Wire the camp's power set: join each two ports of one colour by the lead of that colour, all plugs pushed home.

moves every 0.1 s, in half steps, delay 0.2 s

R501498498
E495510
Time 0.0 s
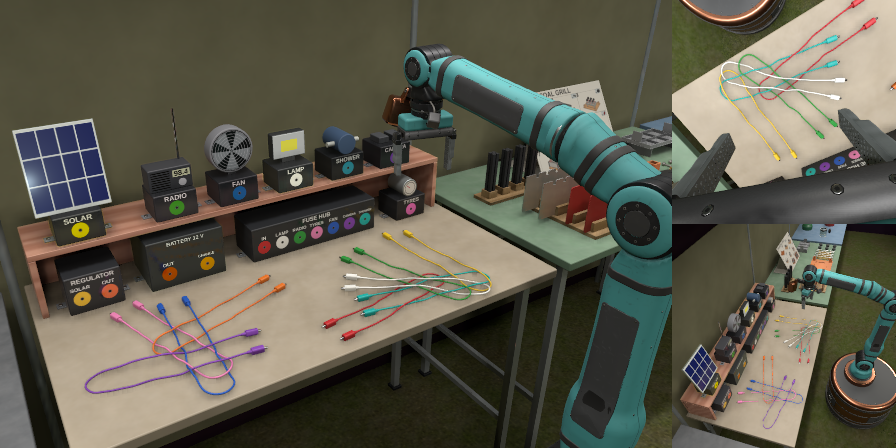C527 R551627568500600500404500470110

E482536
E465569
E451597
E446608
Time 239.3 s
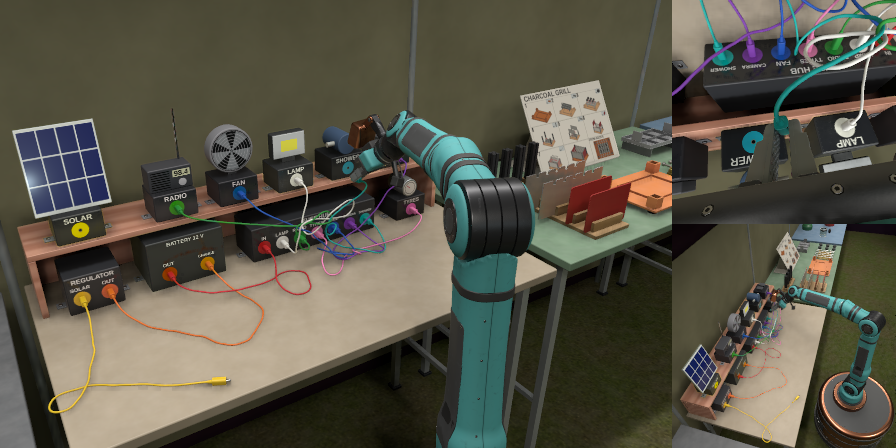C527 R517654627453569556423499436012

R485506574500516500500
R481500552
R484496528
hold
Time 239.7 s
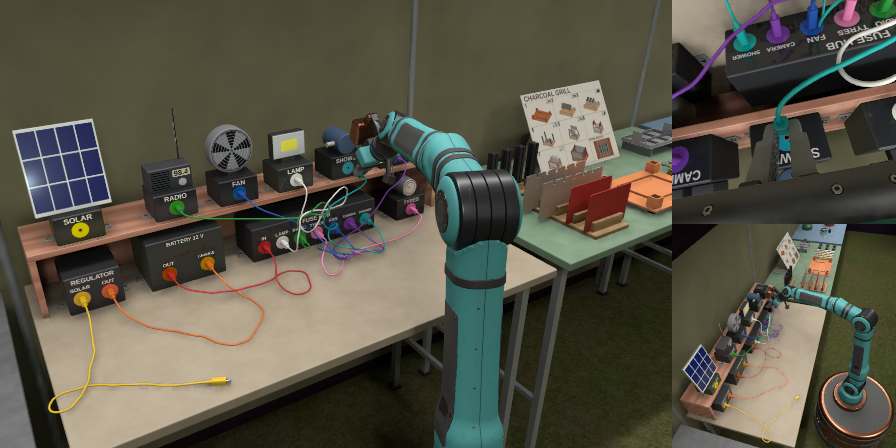C527 R516656640460569561416499446012

hold
R501498498
hold
hold
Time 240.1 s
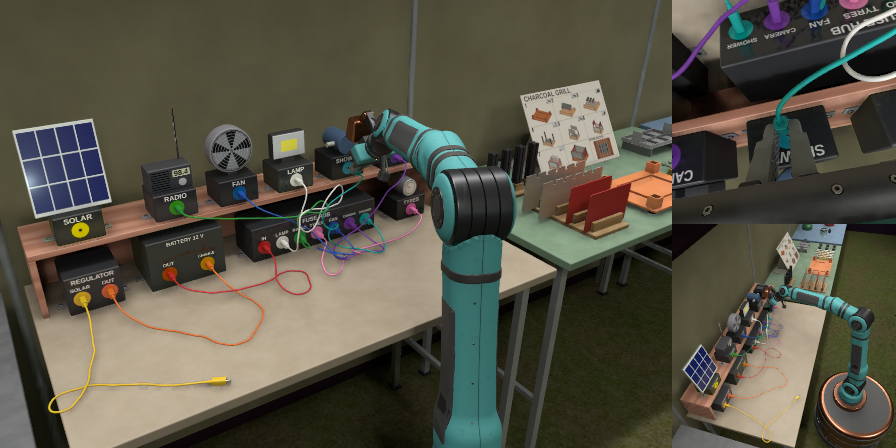C527 R515655641460569561416499446012

R496498507503502499500
R491498513
R486498517
R486498519
R486498519
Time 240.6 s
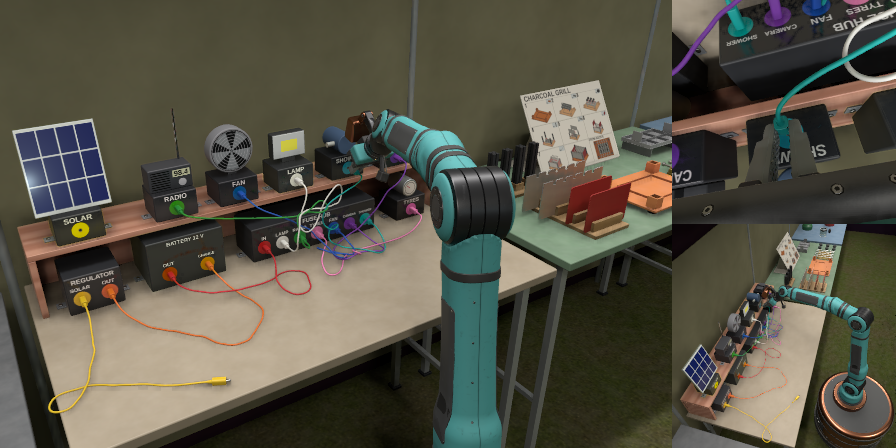C527 R513656644461568562415500447012

R484498521502500501500
R484500525505502503500
R483504527507502504500
R485504524
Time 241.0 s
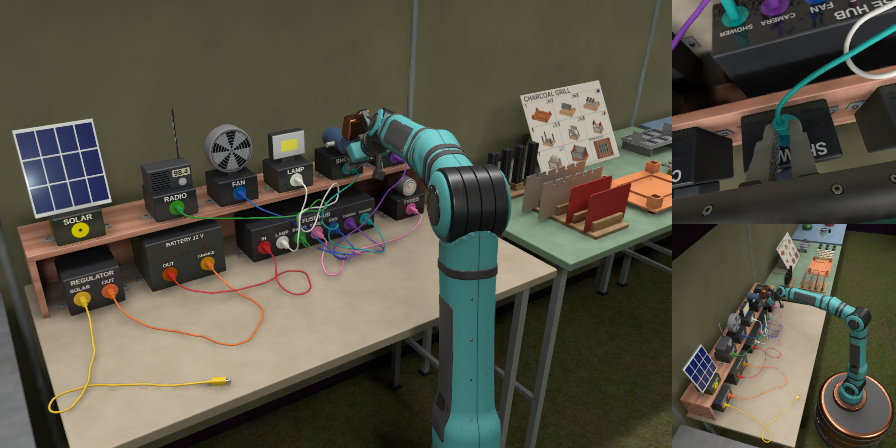C527 R511655647461568562415500447012

R485504524508500503500
hold
R488504523
R493502515506500501500
R499500506503500499500
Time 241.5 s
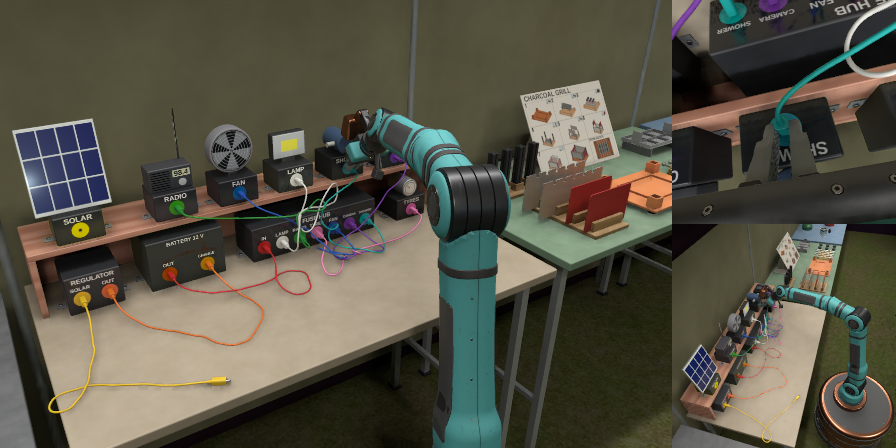C527 R511655647461568562415500447012

R500500500
R502500497500500500500
hold
hold
